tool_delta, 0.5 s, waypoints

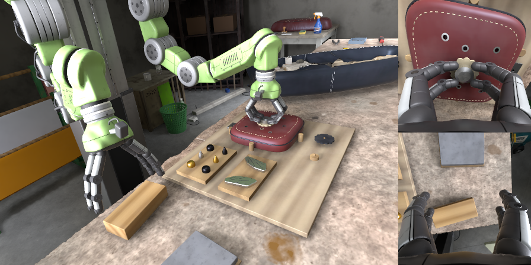R -194 337 431, 19 94 -27, -69 -7 -72, 126, tips 18 -74 147, 18 74 147, -18 74 147, -18 -74 147. L 177 410 800, 0 100 0, -88 0 48, 20, tips 18 18 130, 18 -18 130, -18 -19 131, -18 19 130. Base. Camera 472, -6 47 88, 99 12 0

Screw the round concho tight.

R500500500 L500500500500500468494t500495501i500505500m500505500r500495500 B500500500
